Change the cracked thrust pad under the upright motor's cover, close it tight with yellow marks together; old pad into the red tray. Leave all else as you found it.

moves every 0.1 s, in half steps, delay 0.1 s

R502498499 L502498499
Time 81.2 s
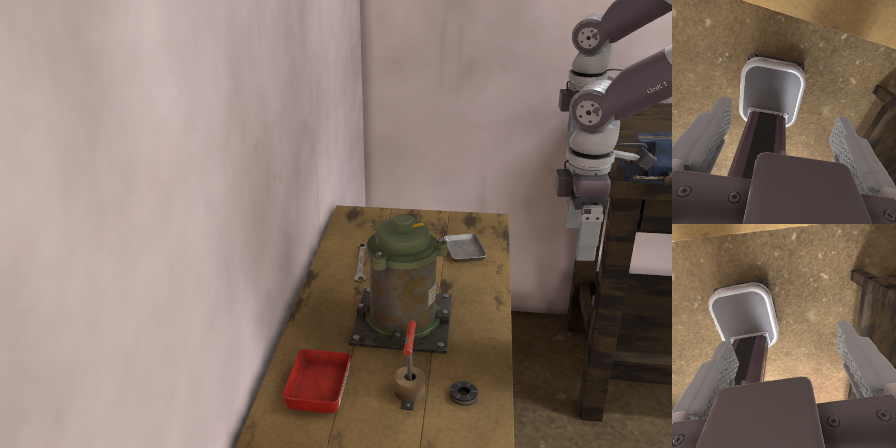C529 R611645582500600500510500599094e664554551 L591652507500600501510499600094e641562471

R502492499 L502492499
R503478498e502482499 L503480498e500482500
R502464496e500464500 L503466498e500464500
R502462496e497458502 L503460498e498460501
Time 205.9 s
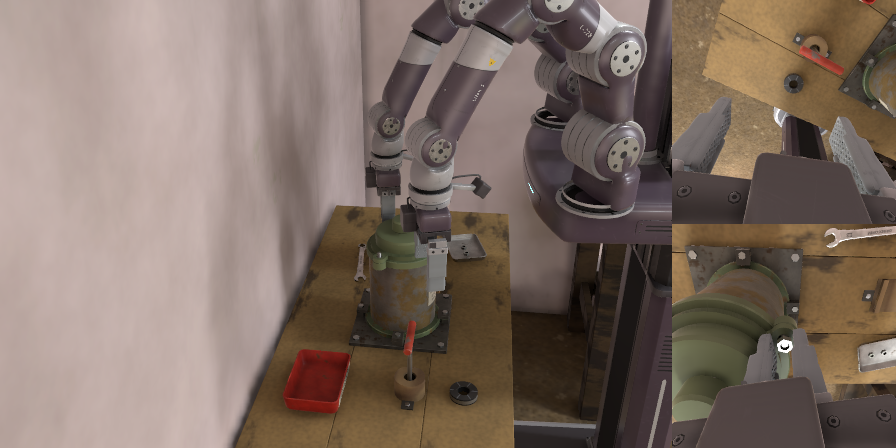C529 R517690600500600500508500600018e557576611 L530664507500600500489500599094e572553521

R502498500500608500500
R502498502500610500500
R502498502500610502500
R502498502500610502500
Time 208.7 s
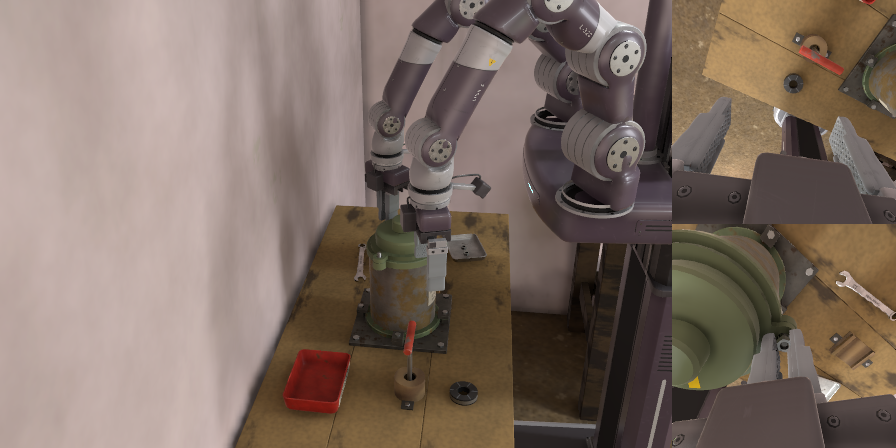C529 R517690600500600500429500570012e557576611 L530664507500600500489500599094e572553521

R504500500500394500500
R504500500500392500500
R504500500500390498500
R504498500500392498500
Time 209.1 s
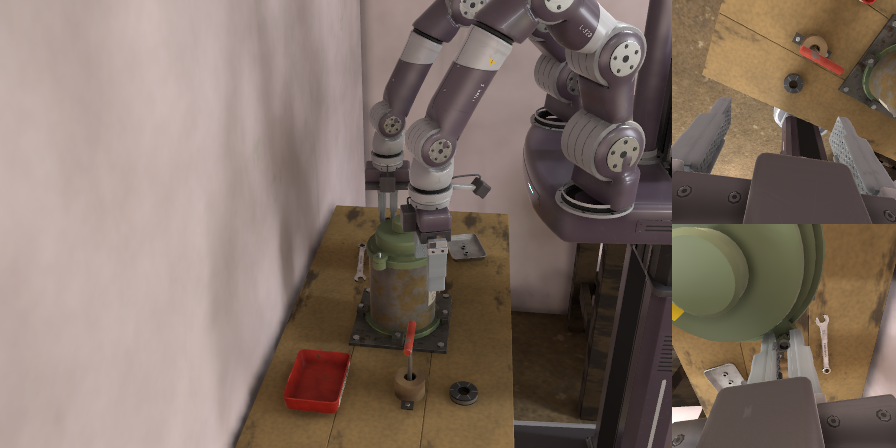C529 R517690600499600500400499496012e557575611 L530664507500600500489500599094e572553521

R504496500498394498500
R504496502498392500500
R504496502500392500500
R504496500500392500500
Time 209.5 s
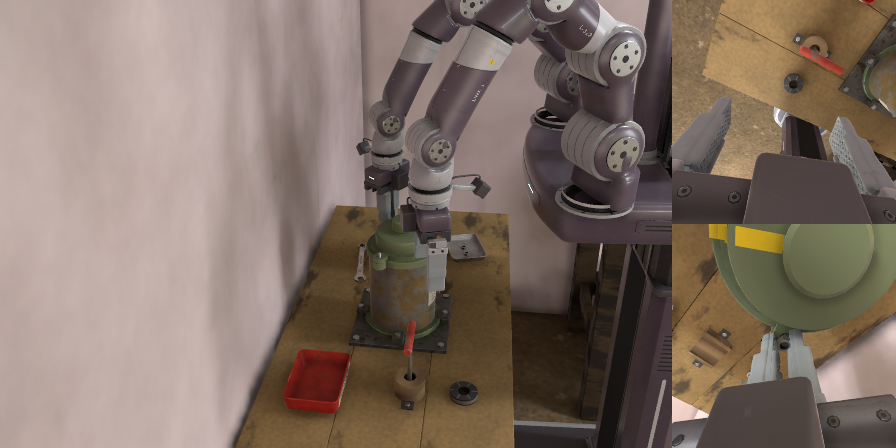C529 R517689600500600500436500423012e557575611 L530664507500600500489500599094e572553521

R504496500500400500500
R502496502500440500500
R502498502500480500500
hold
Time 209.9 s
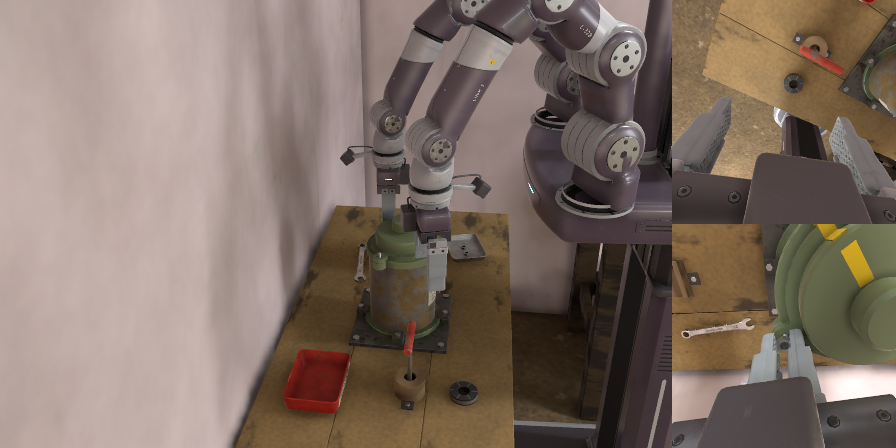C529 R518689600500600501498501400012e558575611 L530664507500600500489500599094e572553521

hold
hold
R501474508500502500500
R500456518500508500500
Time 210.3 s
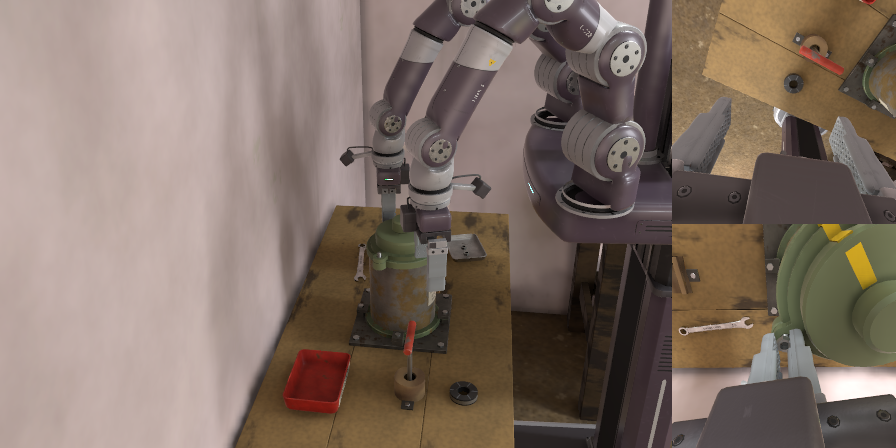C529 R518688601500600501499501400012e557575611 L530664507500600500489500599094e572553521

R498468548500524500500
R499492578500538500500
R514514587500548500500
R533534583500552500500
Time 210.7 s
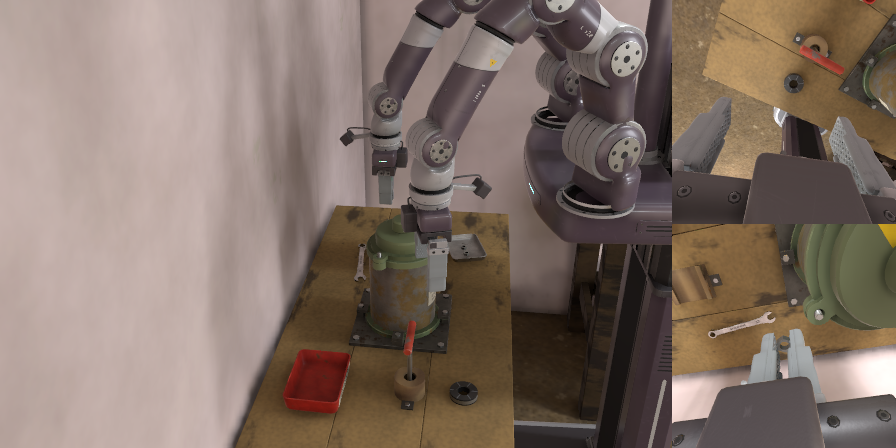C529 R517683613500600500478500402012e559571617 L530664507500600500489500599094e572553521

R549544574500554500500
R556548565502552500500
R561552559502548500500
R563556555502546500500
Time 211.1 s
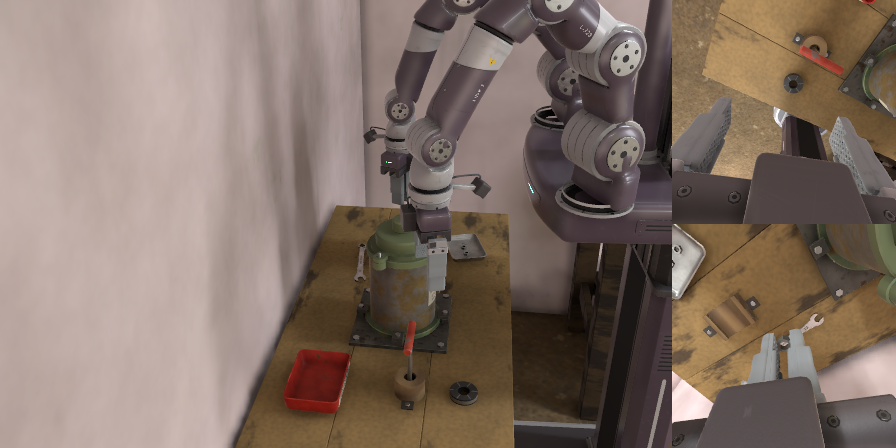C529 R527694628500600500442500418012e559573627 L530664507500600500489500599094e572553521

R563556553502536500500
R565556553502524500500
R565554553500516502500
R565554553500514502500e483542558 Le500502500
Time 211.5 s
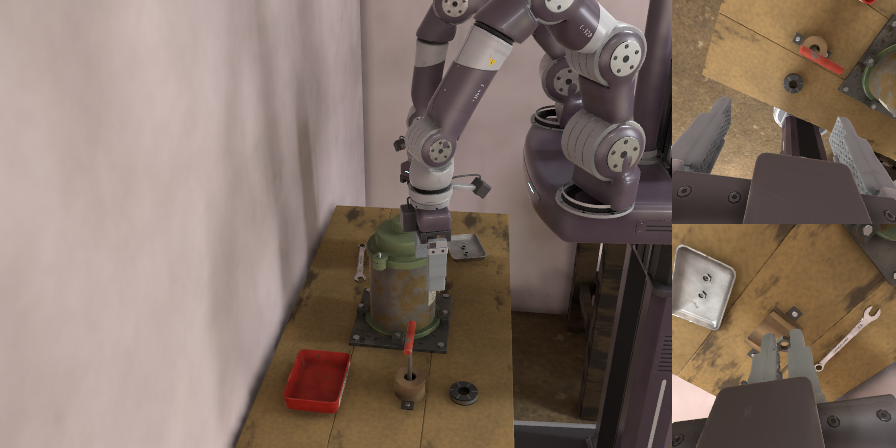C529 R541706640500600500424500435012e557580636 L530664507500600500489500599094e572553521

R563554553500526500500e483546564
R563556553500538500500e496554569
R561556551502544502500e508556570 Le498500498
R561554551502546500500e514558571
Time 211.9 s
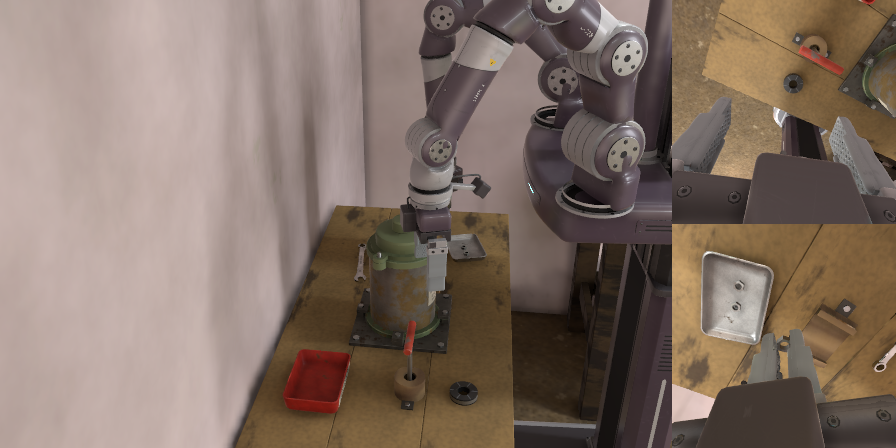C529 R554719652500600499412500453012e555590650 L530664507500600500489500599094e572553521

R558548545502544500500
R550542540502538500500
R537534531502528500500
R528524522502520500500
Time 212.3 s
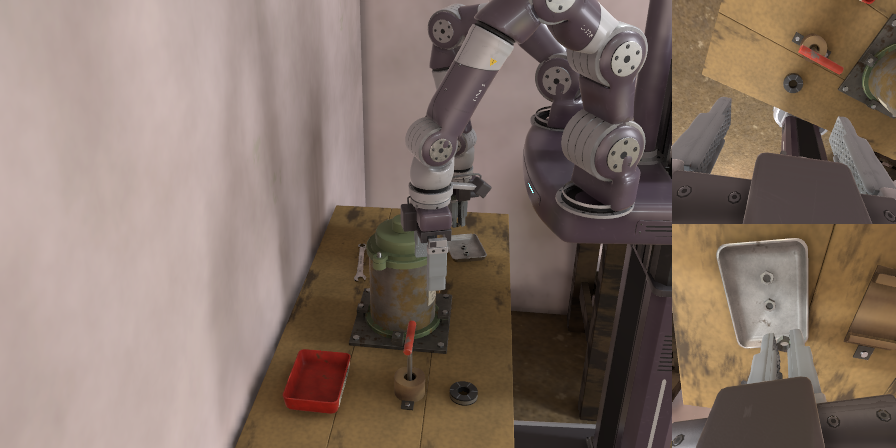C529 R566729662500600499402500482012e560602665 L530664507500600500489500599094e572553521

R515512511502512500500
hold
hold
R502520496500502500500
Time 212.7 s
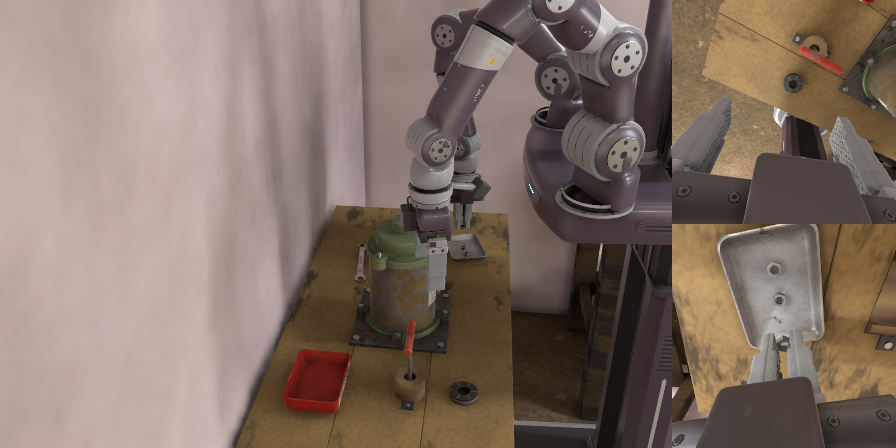C529 R568732664500600500401500489012e562605669 L530664507500600500489500599094e572553521

R501542494500504500500
R502542496500504502500
R502532498
R502526498
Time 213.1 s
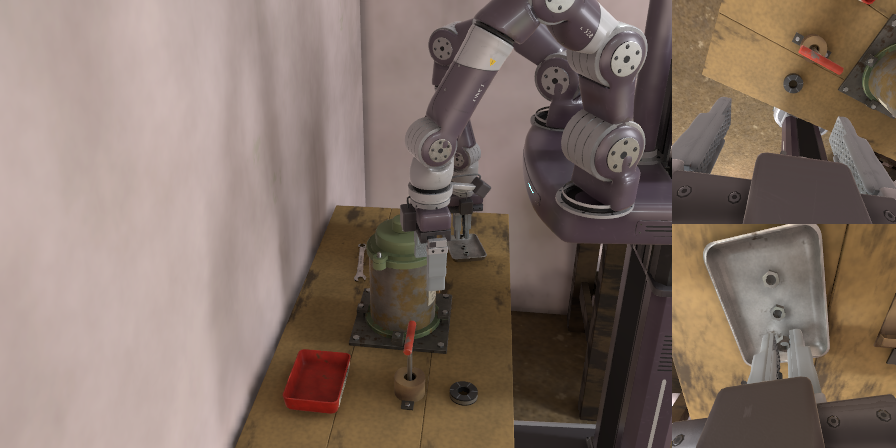C529 R568740663500600500400500492012e561613669 L530664507500600500489500599094e572553521

R502522498
R502512500
R502502500
hold
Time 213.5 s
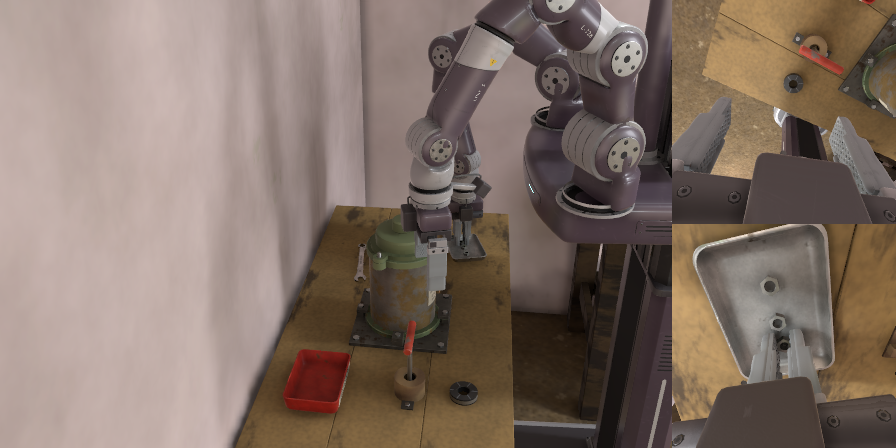C529 R568744663500600500400500492013e560617669 L530664507500600500489500599094e572553521

hold
R502502500500500500510
hold
hold
hold
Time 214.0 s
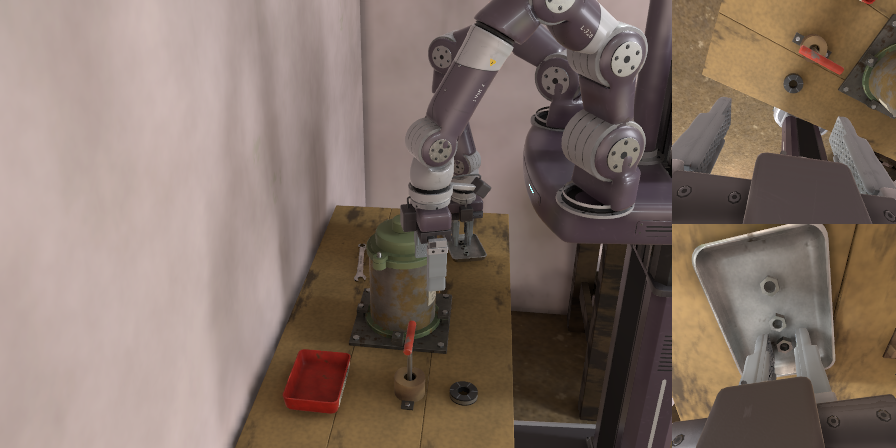C529 R568744663500600500400500492022e560618669 L530664507500600500489500599094e572553521

R502482498500502500500
R500456496
R492438483500510500500
R483432463500524500500
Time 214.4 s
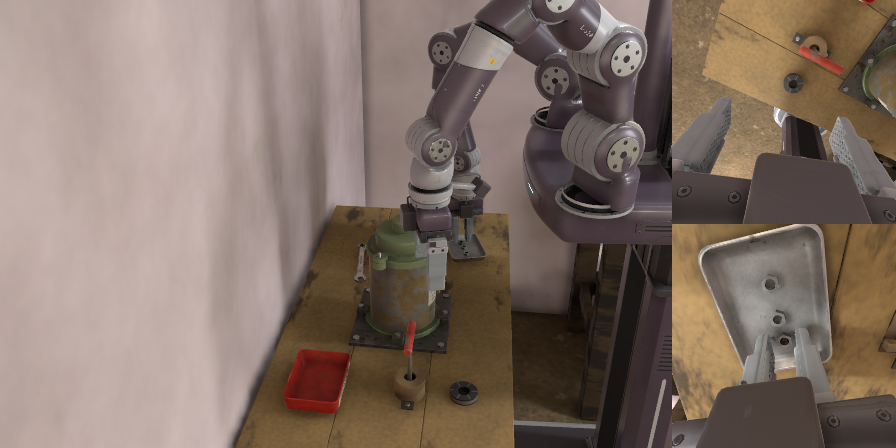C529 R568740663500600500400500492022e560613669 L530664507500600500489500599094e572553521

R473430446500536500500
R468428436500542500500
R466428433498544500500
R466428433498546500500
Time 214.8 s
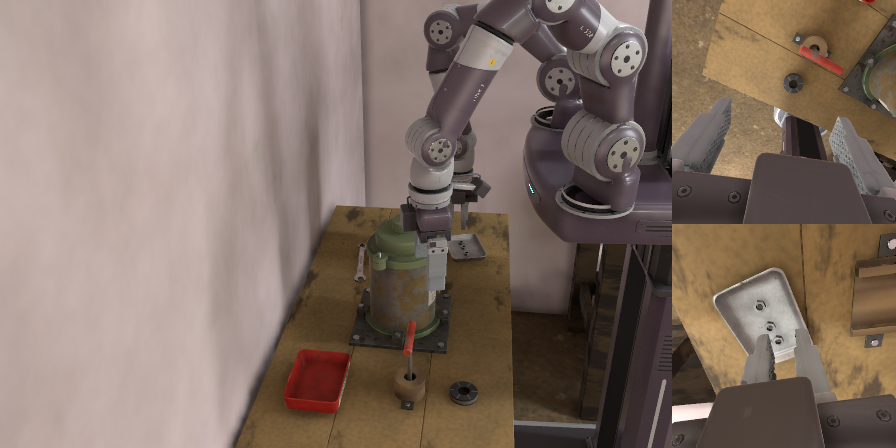C529 R562724652500600501401499516022e556598655 L530664507500600500489500599094e572553521

R466428433498546500500
R466428433498546500500
R464426433498538498500
R466428433498526498500e520432434 Le500502500
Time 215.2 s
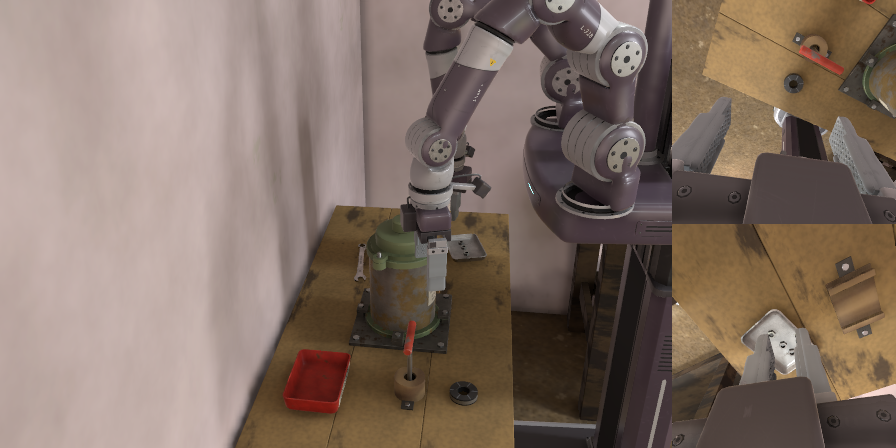C529 R554709637499600501413499549022e556582636 L530664507500600500489500599094e572553521

R466428435498516500500e529438441
R464428435500512500500e544444446
R462426433500520500500e548448452
R464428433500534500500
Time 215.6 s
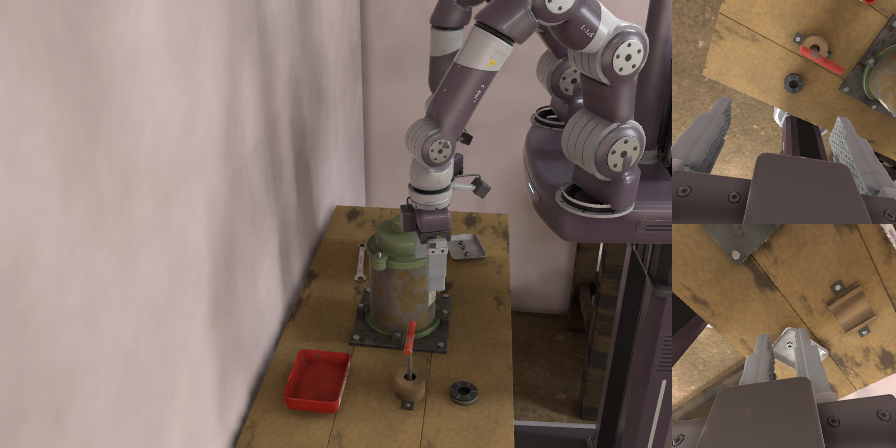C529 R546693622500600501421499562022e563568623 L530664507500600500489500599094e572554521

R462432429498542500500
R459438425498546500500
R457446419498548498500
R457456415498548498500
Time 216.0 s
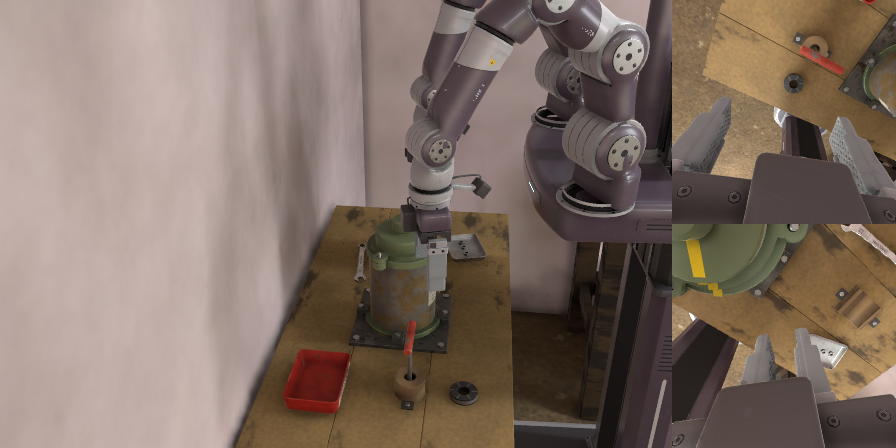C529 R538678607499600501443499582022e571559615 L530664507500600500489500599094e572553521

R457468417498544500500
R459482421498540502500
R466490433500534500500
R474496450500526500500
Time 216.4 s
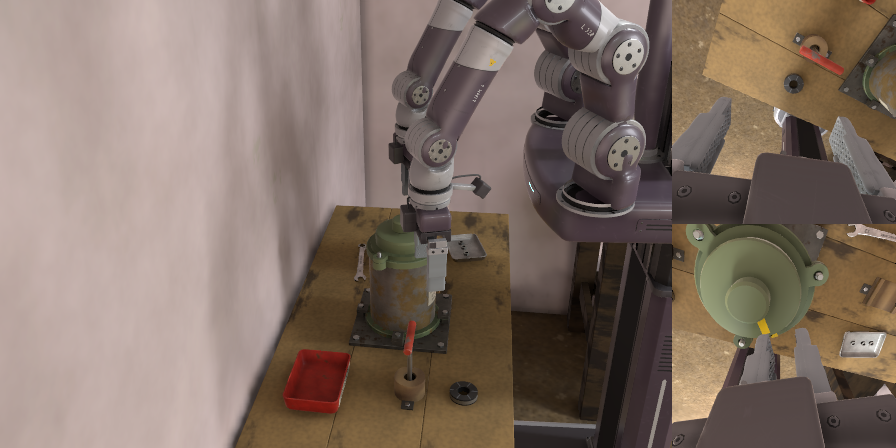C529 R528671589500600501473499596022e570560606 L530664507500600500489500599094e572553521

R483498469498516502500
R495498488
R500498498
hold
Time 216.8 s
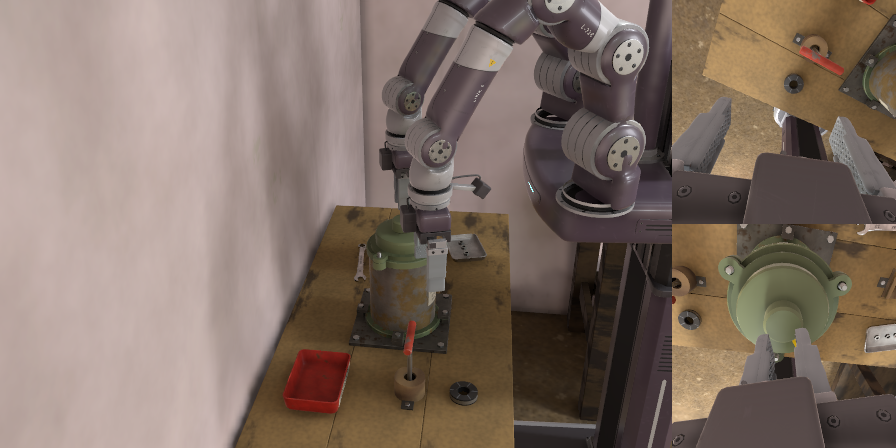C529 R524671581500600501486499599022e568563602 L530664507500600500489500599094e572553521

hold
R502498502500500500540
R502498502500500500540
R502498502500500500537
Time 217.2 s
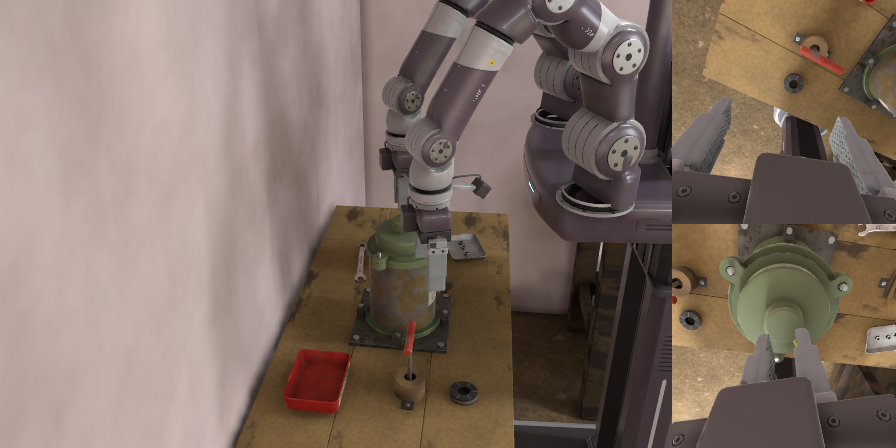C529 R524671581500600501486499599029e568563602 L530664507500600500489500599094e572553521

hold
R502510502
R502530502
R502540502
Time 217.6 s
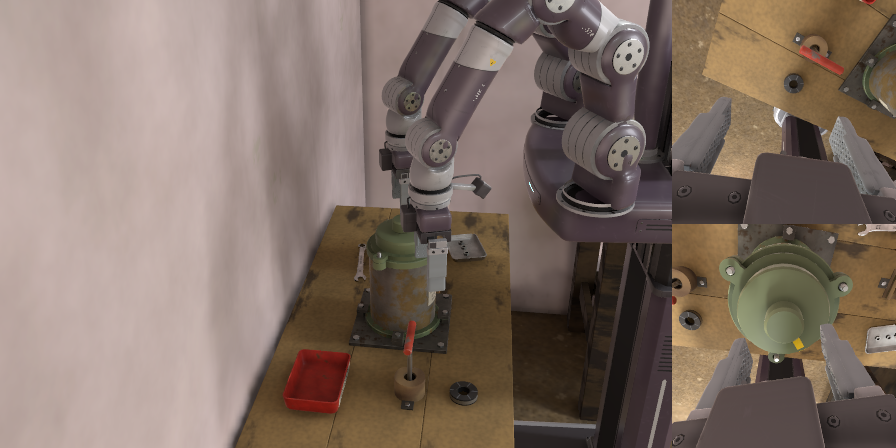C529 R524671581500600501486499599066e567564602 L530664507500600500489500599094e572553521

R502536502498500500500
R502532502
R502528502
R504522502
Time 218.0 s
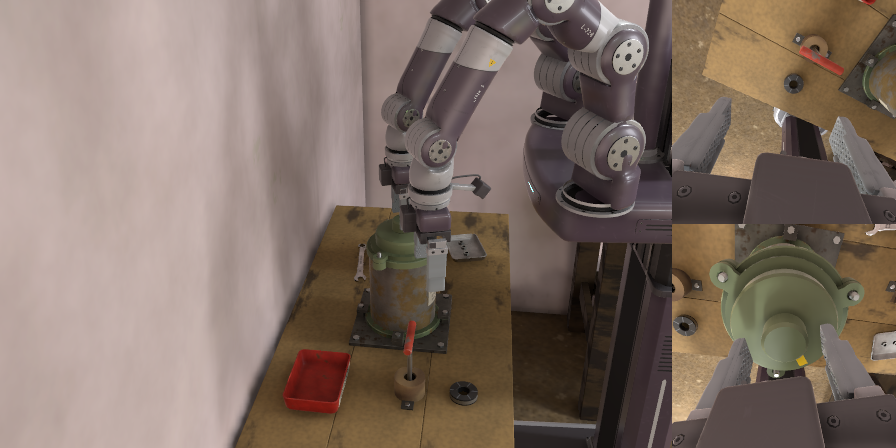C529 R524680581500600500486500599066e563568600 L530664507500600500489500599094e572553521

hold
R502500502
hold
hold
hold
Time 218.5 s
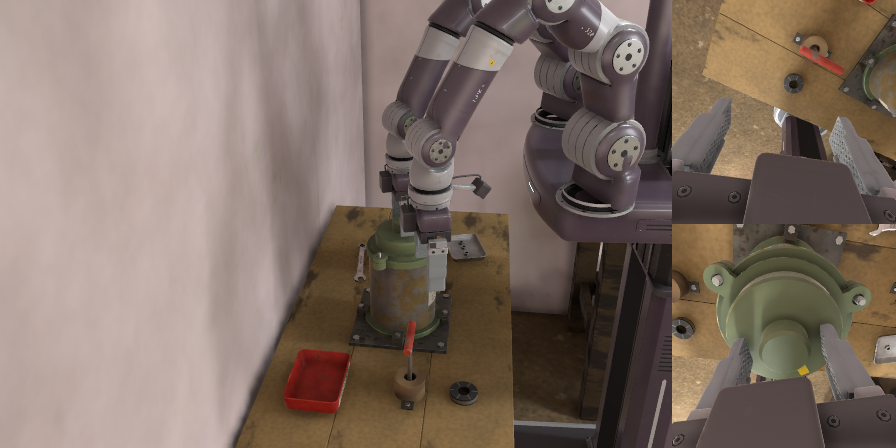C529 R524683581500600500486500599066e562570600 L530664507500600500489500599094e572553521

R502498502500500500460 L502498502500500500480
R502498502500500500460
R502498502500500500460
R502498502500500500490
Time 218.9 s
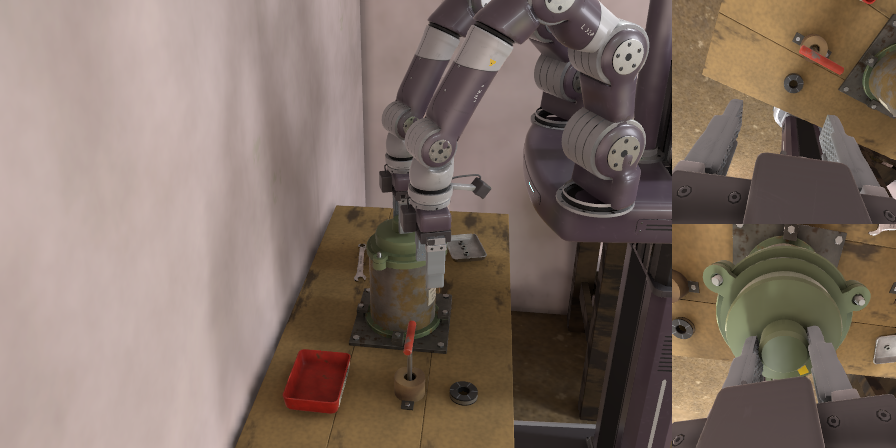C529 R524683581500600500486500599044e562570600 L530664507500600500489500599074e572553521

R502494502500500500490
R502472502500500500490
R502444502
R500420498
R502406502 L507498507
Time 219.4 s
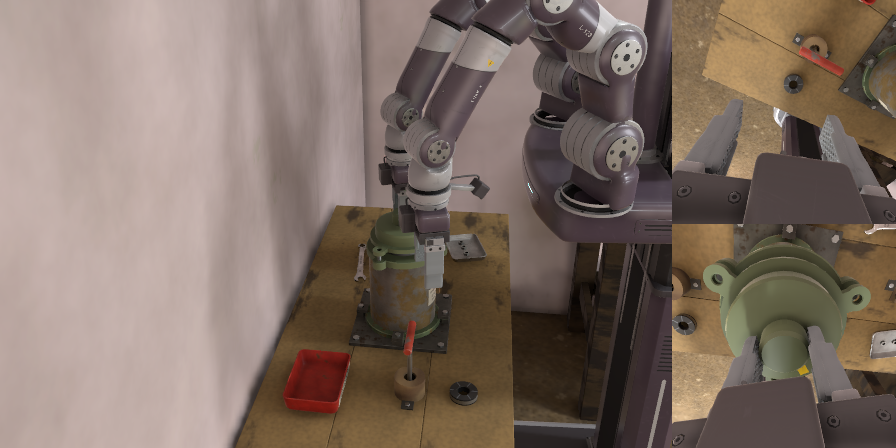C529 R524677581501600500486500599044e564568601 L529664507500600500489500599074e572553521

R503406510 L503504532500506500500
R506414524 L499508560500512500500
R515442555 L497514583500514500500
R525470586 L496516595500516502500
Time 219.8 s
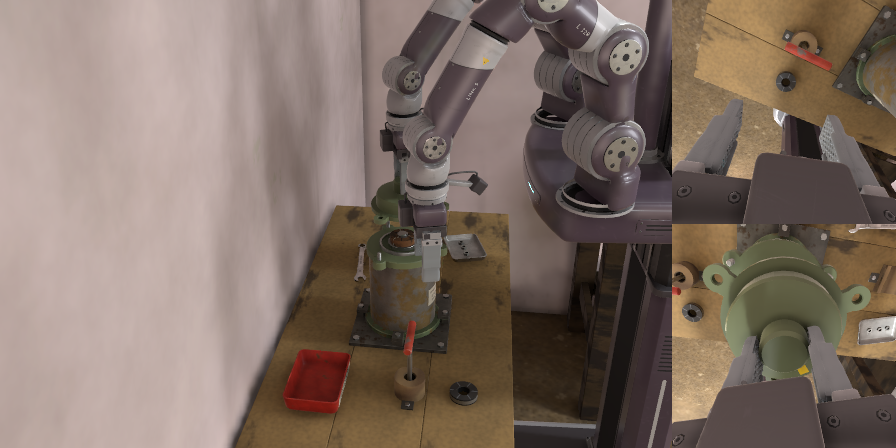C529 R525660585500600500485500599044e572558606 L529666515500600500495500600074e571553524

R531486602 L497516601500518502500
R531490602 L497516601500518502500
R533496600 L496518599502518500500
R532496598 L496518597502518500500
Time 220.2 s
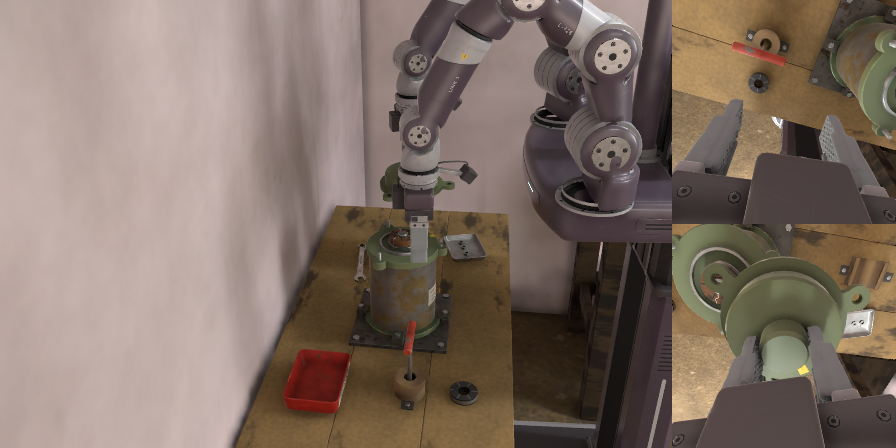C529 R532660607500600500485500599044e578552616 L528670537500600499508501600074e568555534

R532496598 L496518597502518500500
R530496598 L496518597502518502500
R530498598 L496518597502518502500
R530496598 L496518597502518500500
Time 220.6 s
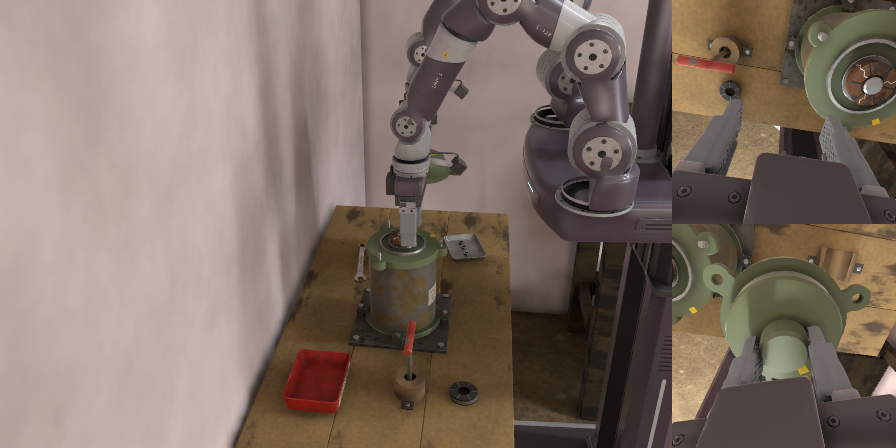C529 R538662629500600500485500599044e582550626 L526674559500600499521501598074e564559545

R528494588 L496516589502518500500
R525496576 L497514577504516500500
R519494561 L497510558504510502500
R514492541 L497506540502508502500
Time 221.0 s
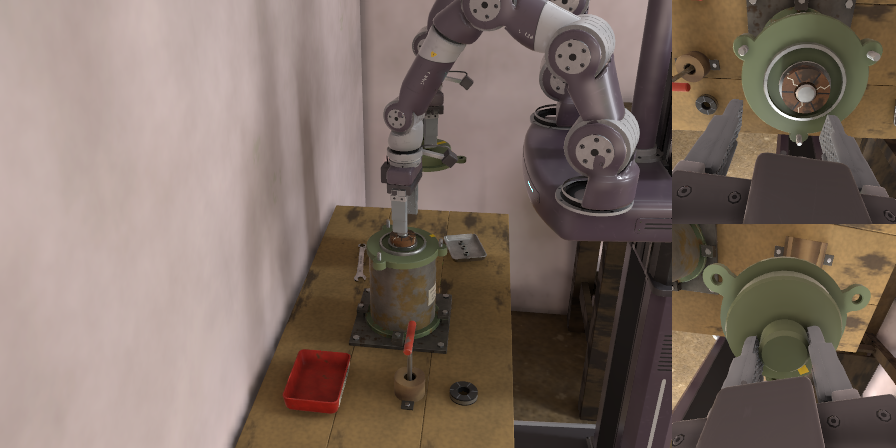C529 R544664648500600500485500599044e584550635 L525678577500600499533500594074e562564556

R508488519 L502502518
R502488504
hold
hold
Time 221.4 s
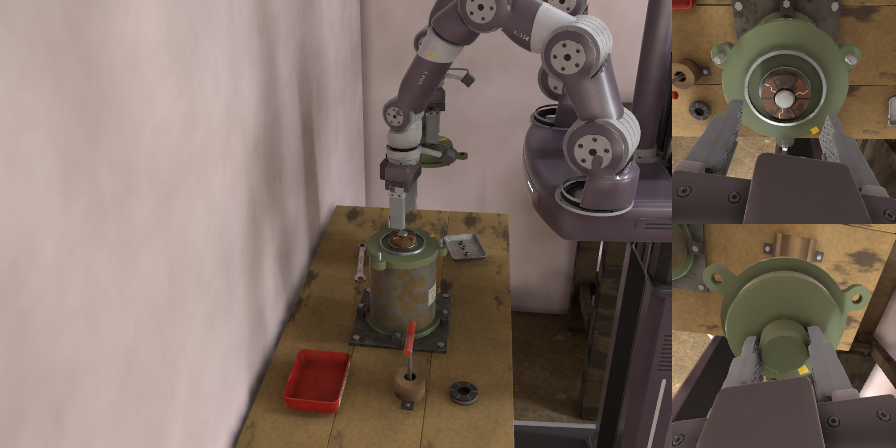C529 R545664652500600500486500599044e584550638 L524679581500600500535500594074e561566560

hold
hold
L502500496
hold
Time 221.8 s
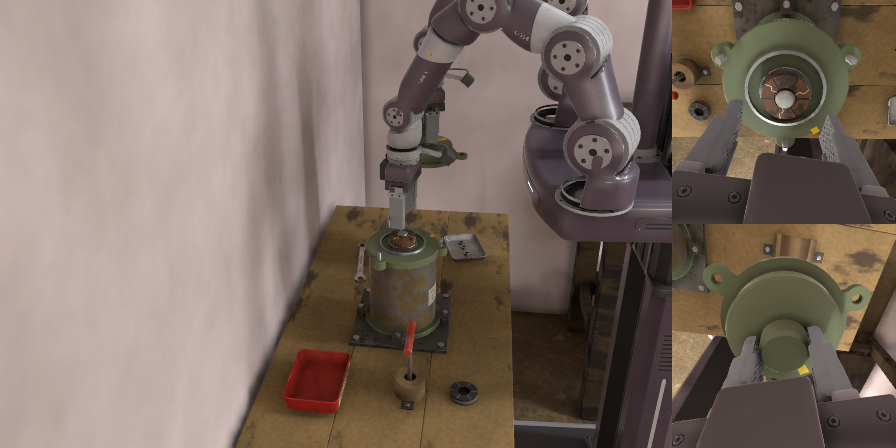C529 R545664652500600500486500599044e584551638 L524679581500600500535500594074e561566560

hold
hold
L502518498
L502536502
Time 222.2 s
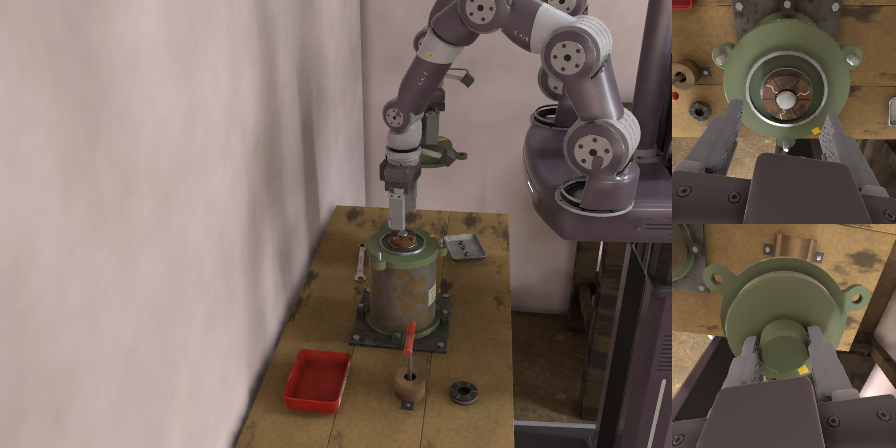C529 R545664652500600500486500599044e584550638 L524679581500600500535500594074e561566559

L502538502
L502532500
L504528498
L504524496
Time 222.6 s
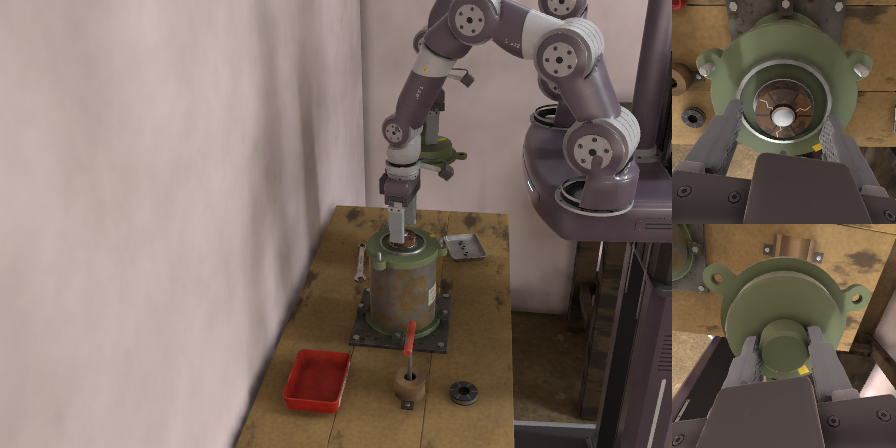C529 R545664652500600500486500599044e584551638 L524688582500600500535500594074e557571562

L504514496
hold
L502498498
hold
L502498498500500500460
L502498498500500500460
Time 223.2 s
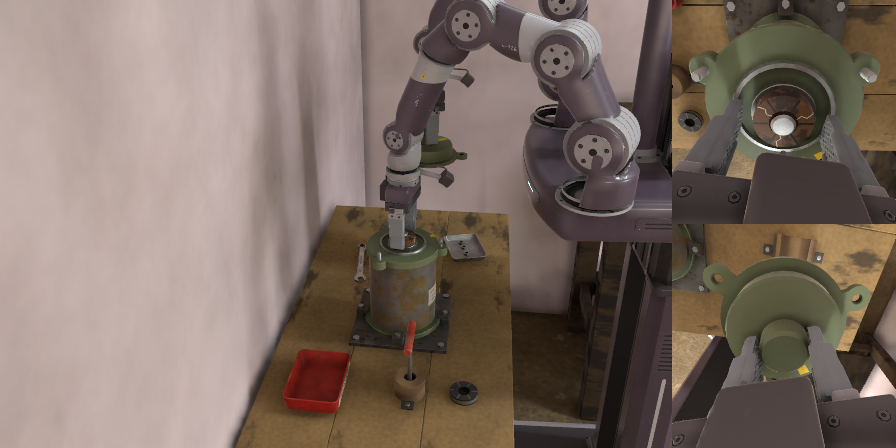C529 R545664652500600500486500599044e584550638 L524691582500600500535500594074e556574563

L502498498502500500460
L504498496502500500490
L504492496500500500490
L502470498500500500490
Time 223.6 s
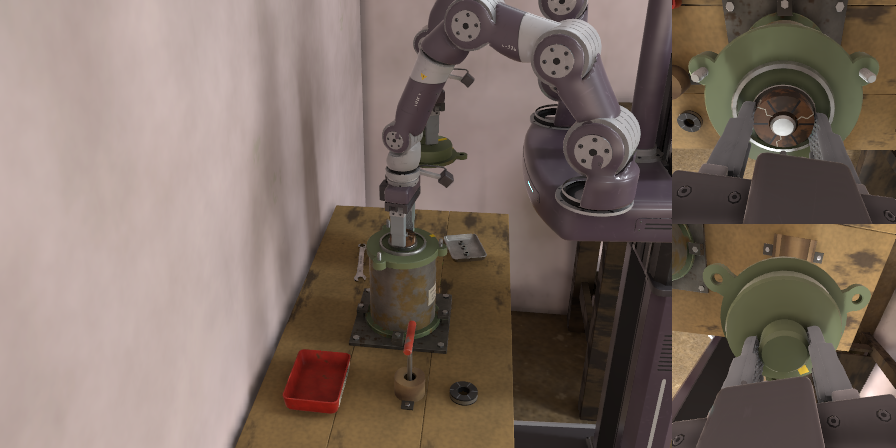C529 R545664652500600500486500599044e584550638 L524691582500600500535500594052e556574563

L498446498
L484436499500498500500
L464436499
L441450493500496500500
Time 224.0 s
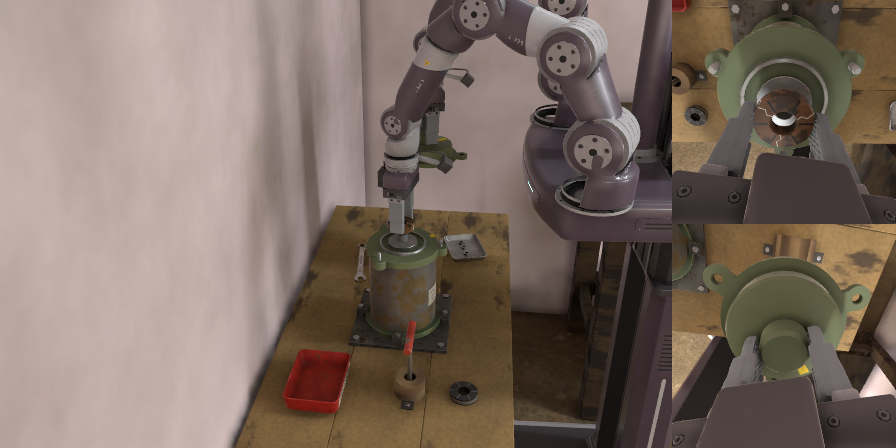C529 R545664652500600500486500599044e584551638 L522681582500600501535500594052e559568560

L424470480500494500500
L428508460500492500500
L441540443500494502500
L454560434500494502500
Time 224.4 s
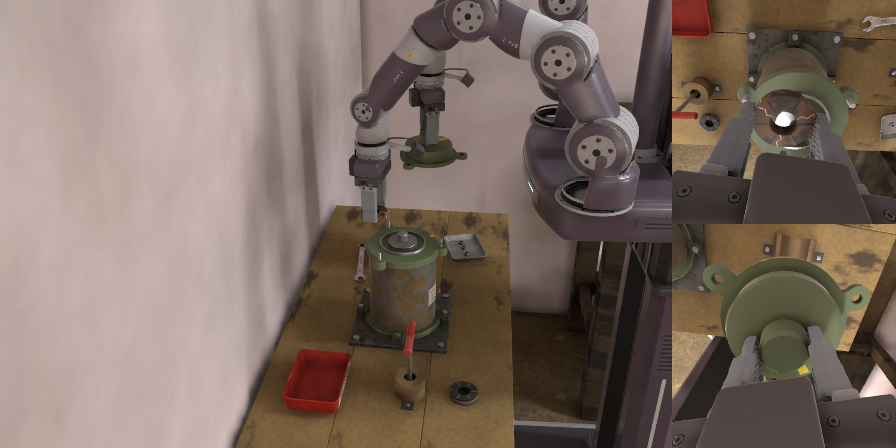C529 R545664652500600500486500599044e584551638 L508676578501600501531499595052e553570557

L462568431500494502500
L466570433498494502500
L466570433498496502500
L466570435500496502500
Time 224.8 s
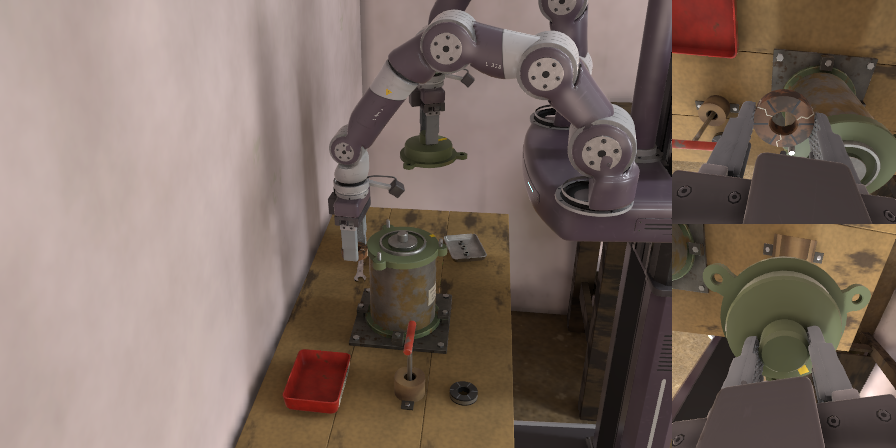C529 R545664652500600500486500599044e584550638 L498690563501600500527499596052e543581551

L466570435500494502500
L468572432500494502500
L466572433500496502500
L466572435498496502500
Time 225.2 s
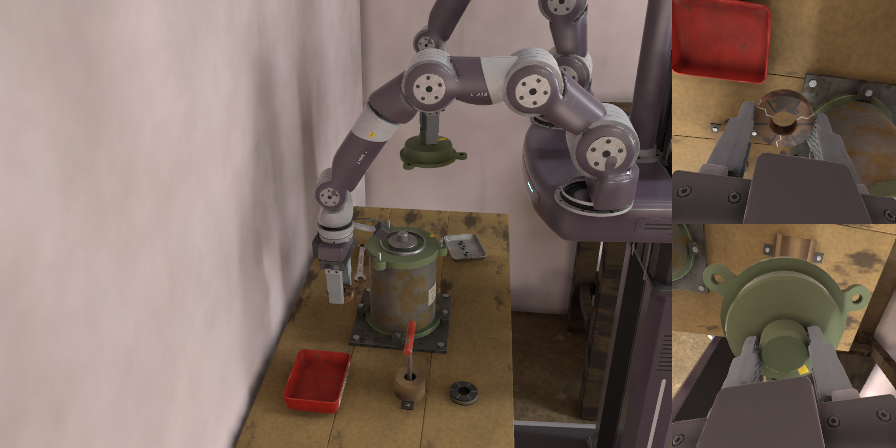C529 R545664652500600500486500599044e584550638 L490706549501600501523499597052e534595543

L468570434498494502500
L469564440
L473556448500496504500
L480544460
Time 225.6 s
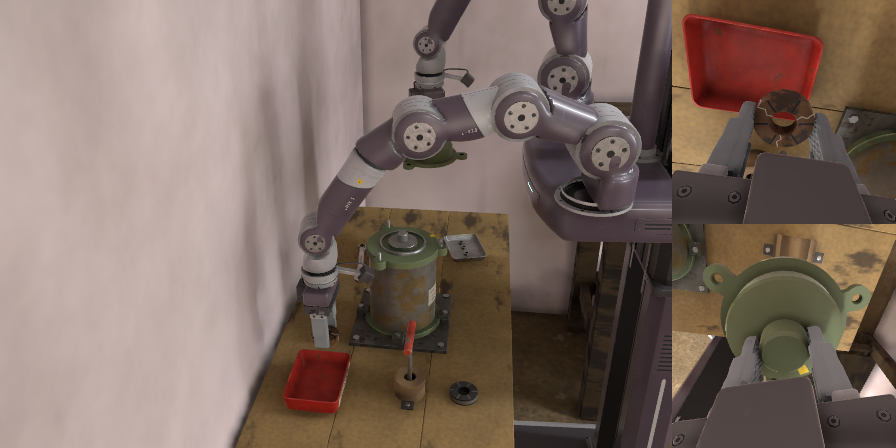C529 R545664652500600500486500599044e584550638 L482721535501600500520499598052e529612534

L485532469500498502500
L492516483
hold
hold
